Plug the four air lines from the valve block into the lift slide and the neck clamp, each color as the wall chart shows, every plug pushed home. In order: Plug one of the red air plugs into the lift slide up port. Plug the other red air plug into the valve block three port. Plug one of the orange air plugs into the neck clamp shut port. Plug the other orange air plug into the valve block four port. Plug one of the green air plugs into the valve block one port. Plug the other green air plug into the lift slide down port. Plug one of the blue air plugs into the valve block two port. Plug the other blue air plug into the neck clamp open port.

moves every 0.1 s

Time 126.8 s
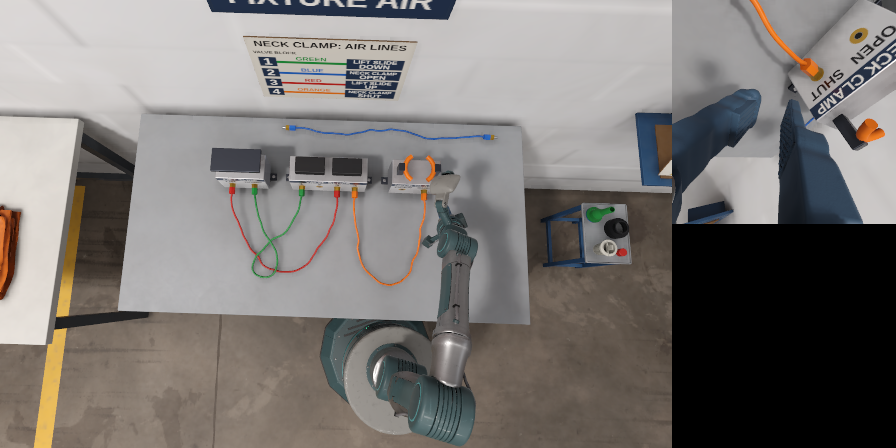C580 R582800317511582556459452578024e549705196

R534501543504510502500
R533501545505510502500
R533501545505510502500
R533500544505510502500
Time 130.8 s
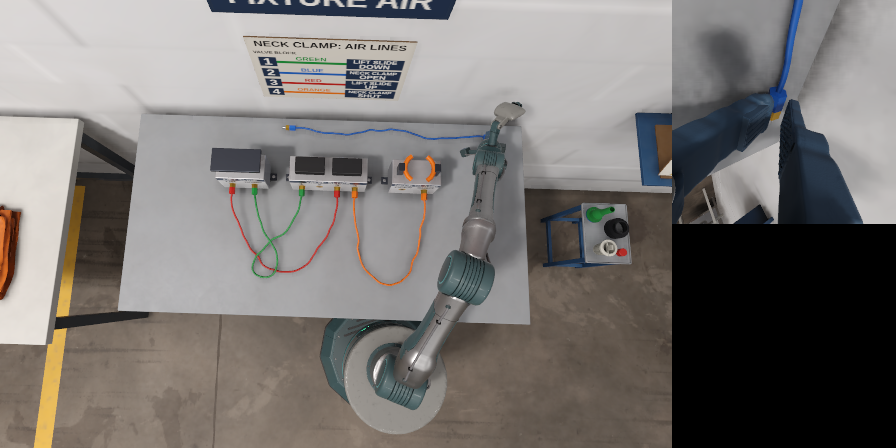C580 R628822382533571563503433574010e575740259

hold
hold
R501500499
R506503501
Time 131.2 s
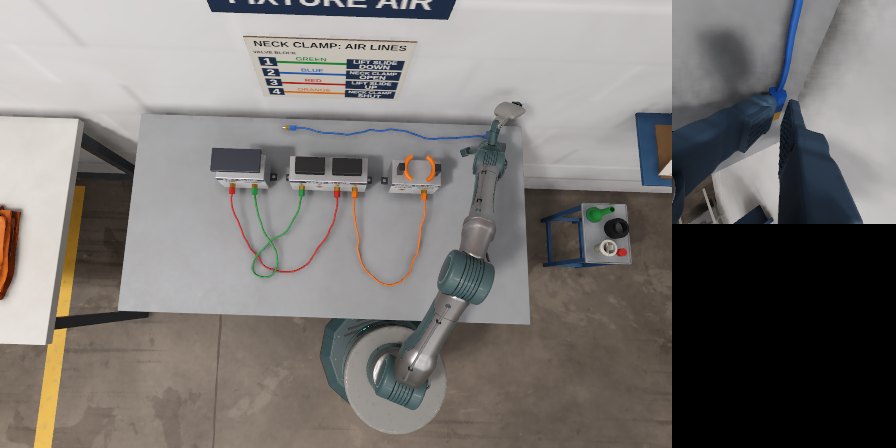C580 R629823382533571563502433574010e575740259

R507504499499501500500
R503502492497504500500
R499499486495507499500
R498499483492509498500
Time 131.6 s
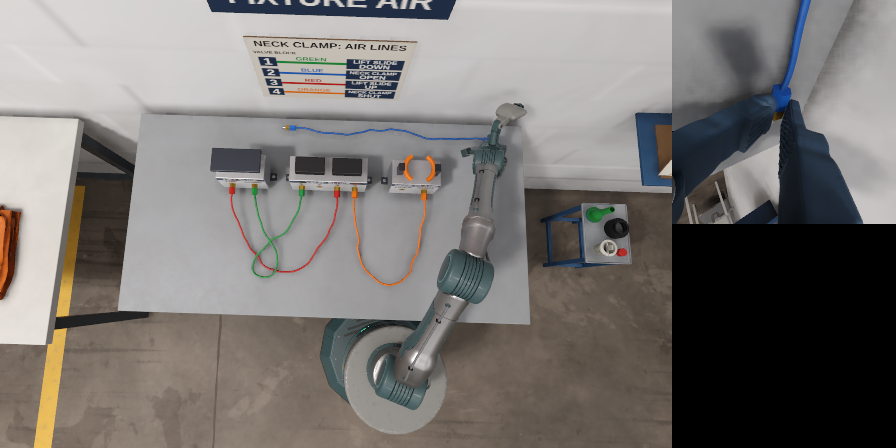C580 R630824379537574556507437578010e575741260

R498500481490511499500
R497500479489512499500
R496499477488513499500
R496499476487513499500
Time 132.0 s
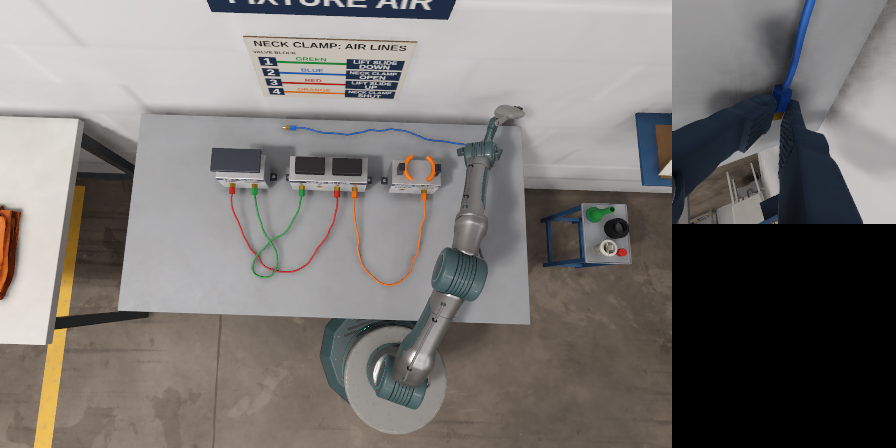C580 R629825370547581535522451584010e572740261

R494498475487514500500
R493498474487514501500
R492498474487514501500
R491499475486514502500
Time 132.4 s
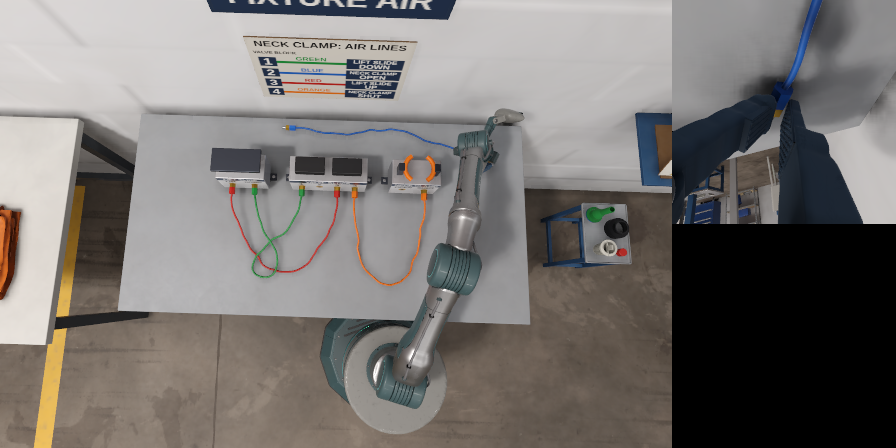C580 R627824360550586509540468586010e569743264

R491499475486514503500
R490499475486513503500
R489499476487512504500
R489499477486512505500
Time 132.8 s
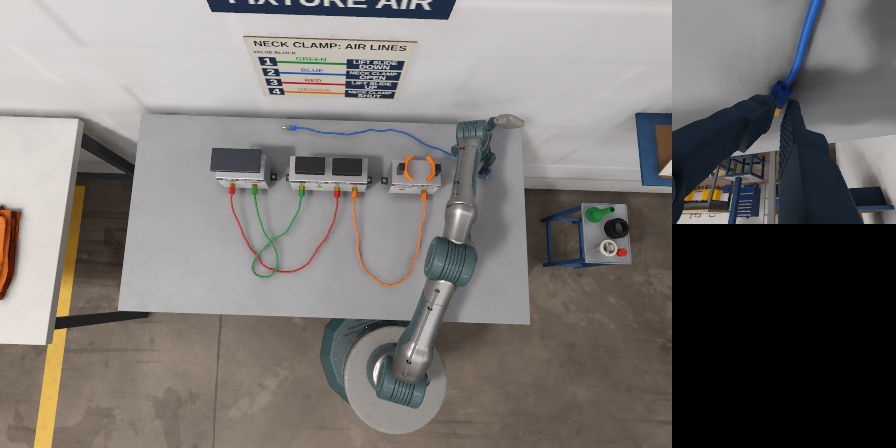C580 R623824350545588483557487581010e569750269

R489499478487511504500
R489500480490509504500
R489500482494508503500
R491500484497508502500
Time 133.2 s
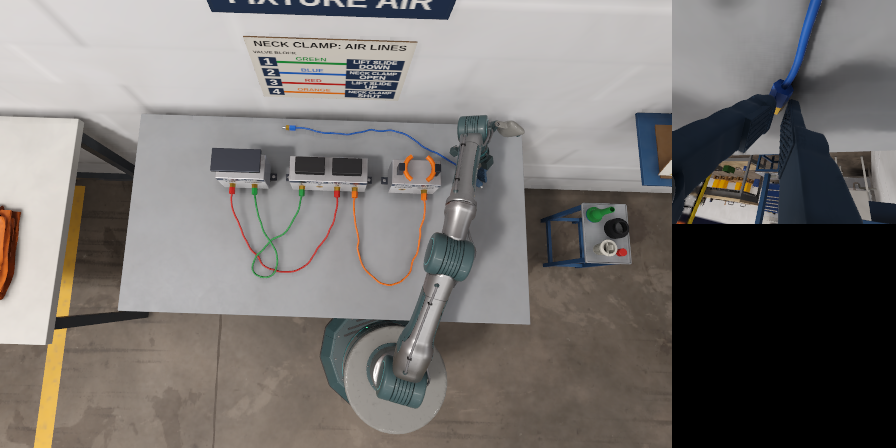C580 R619824342537586466568500573010e570755272

R493499488
R497499493500502500500
hold
hold
hold
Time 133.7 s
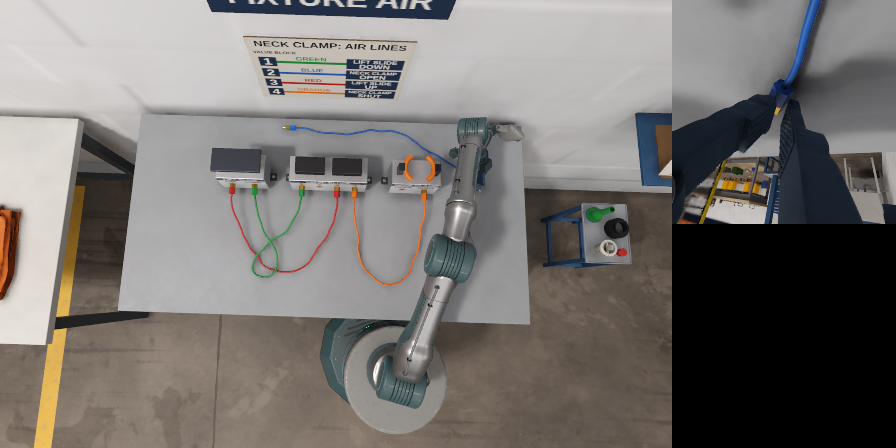C580 R618825340536586465570500571010e570753271

hold
R499499499500500500518
hold
hold
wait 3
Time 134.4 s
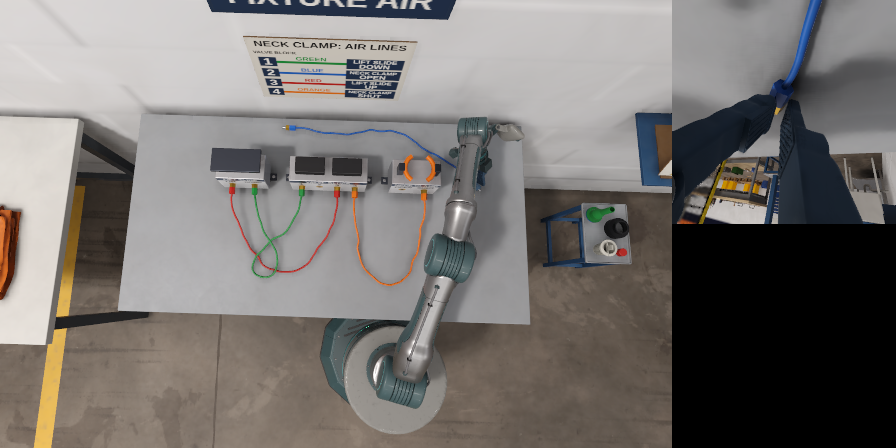C580 R617825340536586465570500571010e570754272

hold
hold
R499498499500501499500
R498499502501503498500
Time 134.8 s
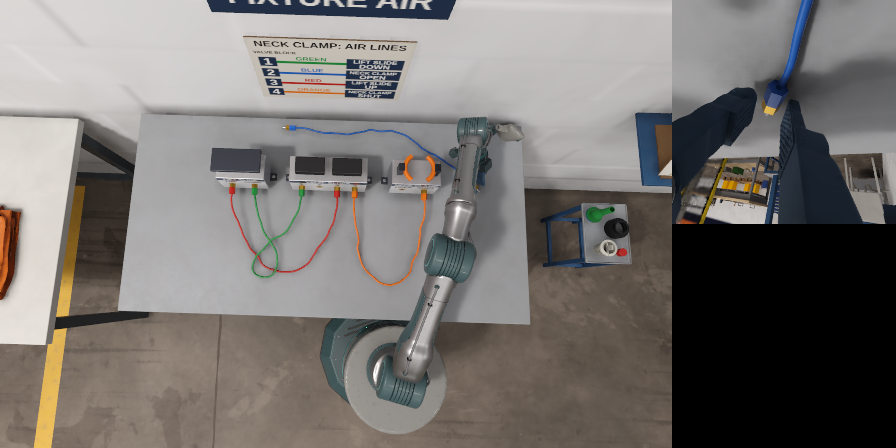C580 R617825340536586464571500571028e570754272

R496501504502504498500
R496502504502504498500
R497501502501503499500
hold
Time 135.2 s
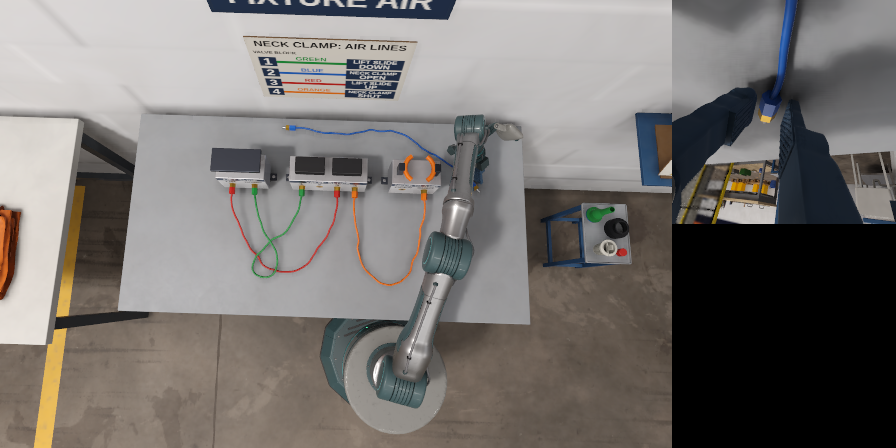C580 R616826342536586464574497567028e569757273

hold
R500499498
hold
hold
R498499497501500500472
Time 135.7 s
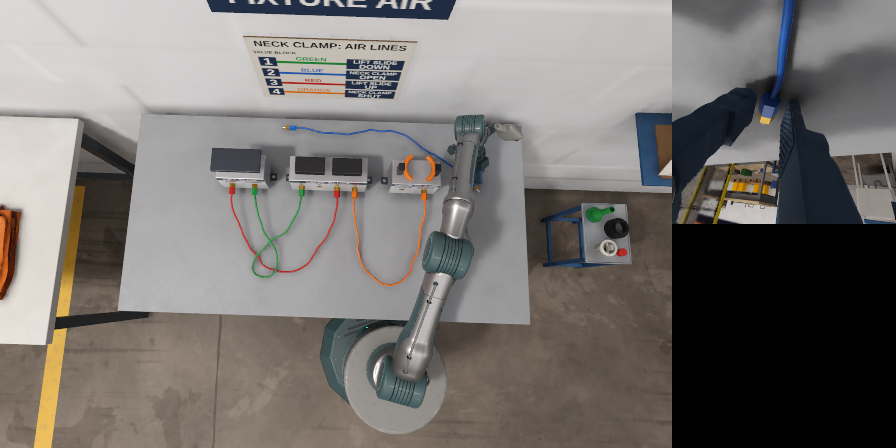C580 R616826342536586464575497567028e570757274

R496498496
R496498496500500500500
hold
hold
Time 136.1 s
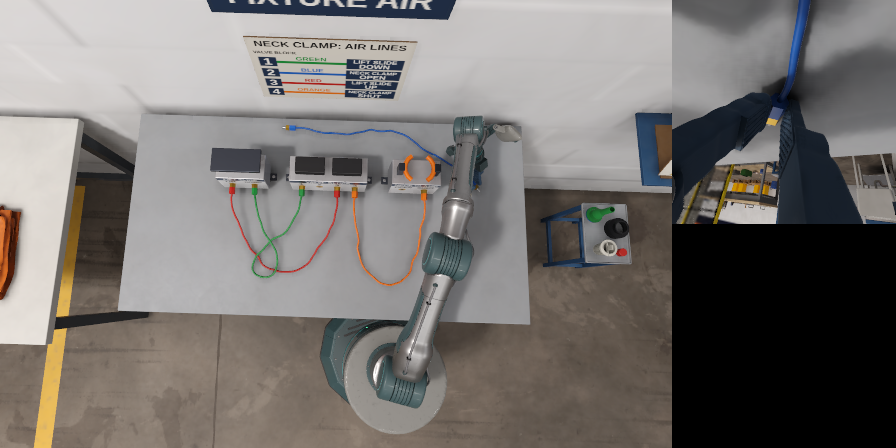C580 R615826341536586464575497567014e569755273

R500497499
R500492499
R500484499
R500469499500498499500
